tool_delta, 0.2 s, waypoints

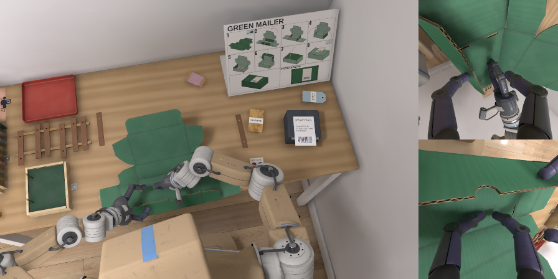R -166 1416 342, -44 90 5, -88 -42 -21, 11, tips 0 -13 145, 0 15 147. L -220 1360 287, 50 69 52, -19 -50 84, 64, tips 0 39 146, 0 -42 146. Base. Camera 1438, 0 94 35, 100 0 0

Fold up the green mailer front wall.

R502493508501500500524t500476506i500500500 L513512515500501500485t500500500i500515498 B500500500
